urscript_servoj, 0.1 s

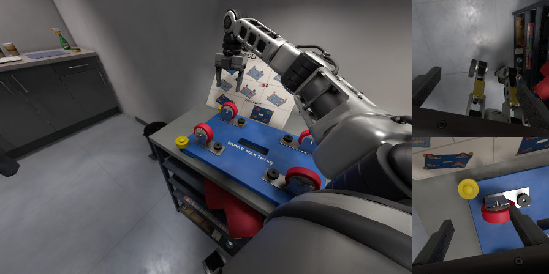R joints 93 49 -69 52 77 -109 71, 534 -446 1034, 0 0 -100, -94 -35 0, 81. L joints 119 48 -89 112 117 -103 68, 359 179 1105, 0 0 -100, 0 -100 0, 110. Torso joints 382. Base. Head -34 42. Camera 110 -47 1262, 62 -42 -67, -56 -83 0
servoj([1.6194, 0.8532, -1.2085, 0.9153, 1.3445, -1.9006, 1.2391]) # right
rq_move(68) # right
servoj([2.0790, 0.8374, -1.5521, 1.9612, 2.0458, -1.7980, 1.1827]) # left
rq_move(0) # left
set_torso([0.382])
set_base([0.000, 0.000, 0.0000])
set_head([-0.5932, 0.7315])

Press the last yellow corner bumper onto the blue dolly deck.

servoj([1.7121, 0.9842, -1.2895, 1.1828, 1.4914, -1.9682, 1.4039]) # right
rq_move(47) # right
servoj([2.0821, 0.8363, -1.5504, 1.9579, 2.0485, -1.8013, 1.1820]) # left
set_torso([0.380])
set_base([0.000, 0.000, -0.0001])
